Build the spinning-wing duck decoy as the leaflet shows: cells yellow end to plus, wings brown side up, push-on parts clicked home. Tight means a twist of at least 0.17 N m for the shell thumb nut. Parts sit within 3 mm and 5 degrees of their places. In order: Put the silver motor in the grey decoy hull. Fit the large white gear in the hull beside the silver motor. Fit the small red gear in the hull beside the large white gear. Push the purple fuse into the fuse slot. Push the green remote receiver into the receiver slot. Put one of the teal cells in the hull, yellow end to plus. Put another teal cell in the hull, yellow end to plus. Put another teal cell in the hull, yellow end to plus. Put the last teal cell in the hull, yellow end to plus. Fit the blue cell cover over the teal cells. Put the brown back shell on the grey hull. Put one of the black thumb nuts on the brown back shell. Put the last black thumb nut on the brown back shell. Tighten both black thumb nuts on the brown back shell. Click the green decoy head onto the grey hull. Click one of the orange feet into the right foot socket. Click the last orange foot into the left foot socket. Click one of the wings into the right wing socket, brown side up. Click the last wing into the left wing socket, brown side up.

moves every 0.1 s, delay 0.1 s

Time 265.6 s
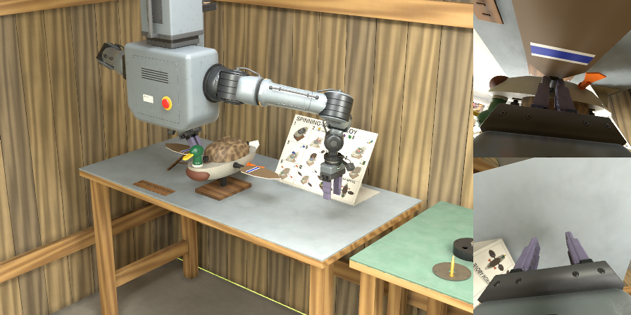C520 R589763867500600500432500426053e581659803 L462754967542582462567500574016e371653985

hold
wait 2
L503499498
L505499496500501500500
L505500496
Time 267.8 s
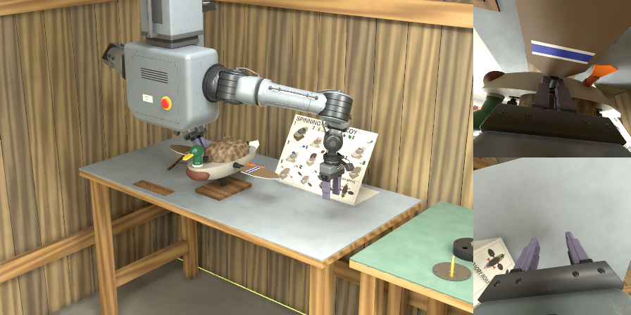C520 R588763868500600500432500426053e581659803 L467754962540584464567500574016e377654988

hold
hold
L509499492
L506499495
L504499497
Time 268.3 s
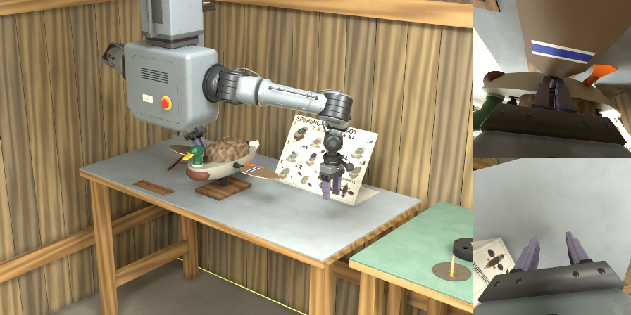C520 R589763867500600500432500426053e581659803 L467754962540584464567500574016e377654988

L502499499
L499499501
L497499503
hold
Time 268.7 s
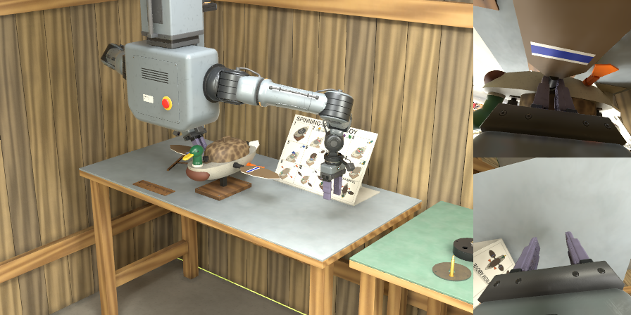C520 R589763867500600500432500426053e581659803 L467754962542582461568500574016e376654987

hold
R499500501500500500540 L497500503501500500510
R499500501500500500540 L497500503501500501507
R499501501500500500540 L497500504501500501500e501496501
R499501501500500500540
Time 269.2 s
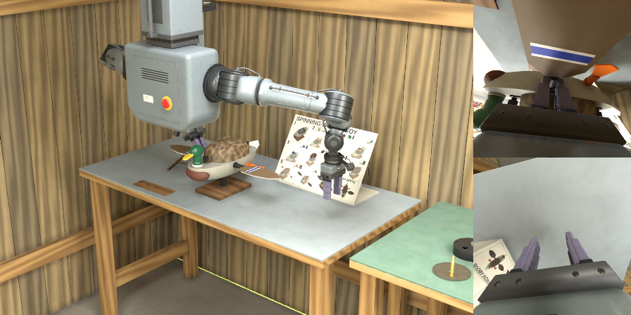C520 R589763867500600500432500426053e581659803 L467754962542582461568500574017e375654987

R500500500500500500537 L498499502
hold
hold
hold
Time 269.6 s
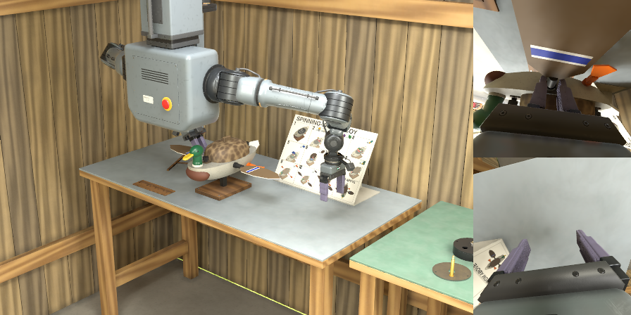C520 R589763867500600500432500426093e581660803 L466754963542582462568500574023e375653987

hold
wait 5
L498499501
L497491503
L495483504
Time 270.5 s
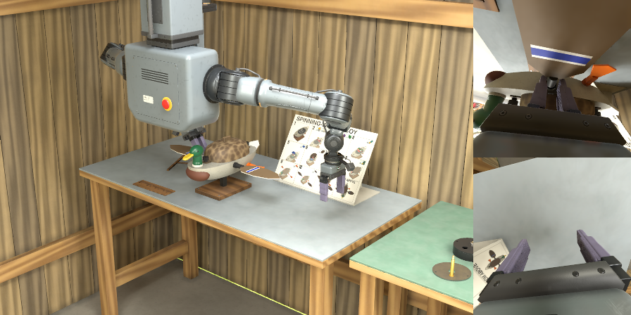C520 R589763867500600500432500426094e581660803 L466753963542582462568500574023e375653987

L495480504
R500500500 L496480505
L498481510502500502500
L500483518504500505500
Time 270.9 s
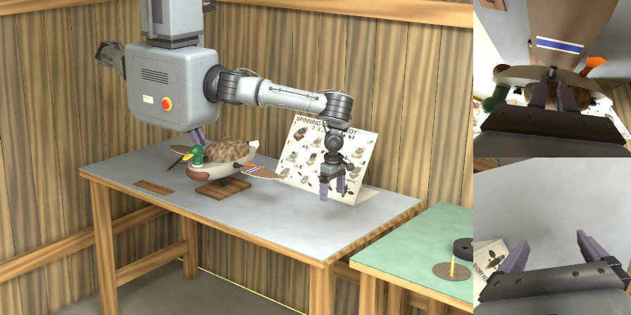C520 R589763867500600500432500426094e581660803 L464745966541583462567500574023e370651985

L502482529508501510500
L502480538513500514540
L502479543516500517540e537475513
L502480544517500519540
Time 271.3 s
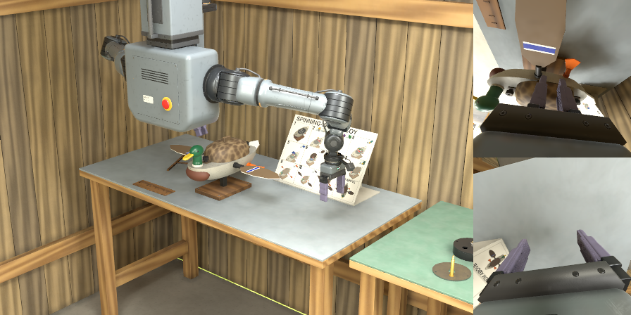C520 R589763867500600500432500426094e581659803 L464735982523595479568500574023e379642988

L502481546517500518540
L502484544514500516540
L502490534509500511540
L502496522505500505532
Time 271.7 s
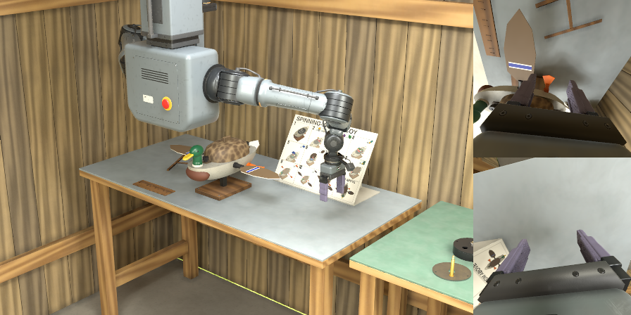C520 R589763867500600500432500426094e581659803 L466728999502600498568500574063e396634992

L500500511
hold
hold
hold
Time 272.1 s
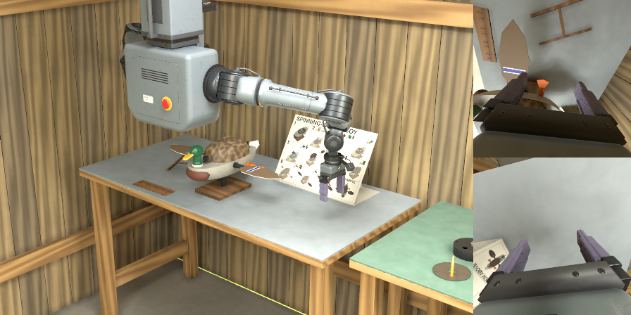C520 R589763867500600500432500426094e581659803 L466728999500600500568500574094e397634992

hold
hold
hold
hold
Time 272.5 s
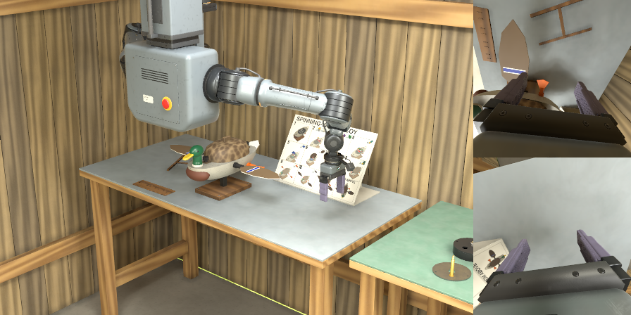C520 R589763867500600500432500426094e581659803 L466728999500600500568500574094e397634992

hold
hold
hold
hold
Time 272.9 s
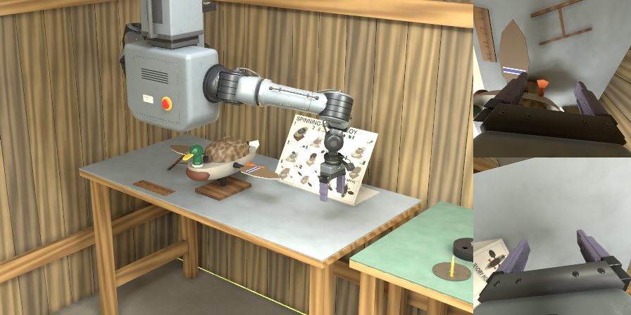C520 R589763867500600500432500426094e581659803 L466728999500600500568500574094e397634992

done
